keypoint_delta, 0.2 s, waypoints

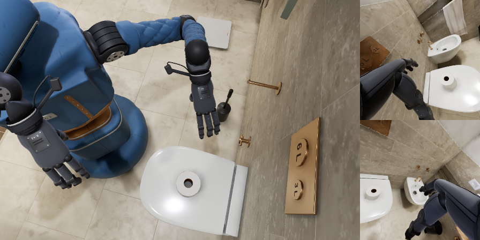R -275 578 129, 0 100 0, 50 0 -86, 96, tips 17 -13 122, 29 106 123, 6 107 125, -18 107 121. L 59 729 303, 1 100 -8, -26 8 96, 96, tips 17 30 113, 31 -123 113, 6 -123 114, -20 -123 111. Camera 1168, -1 93 37, 100 1 0

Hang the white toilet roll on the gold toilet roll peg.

R500500500500500500500500500 L498547477508501497489497493t500500500i500500500m500500500r500500500
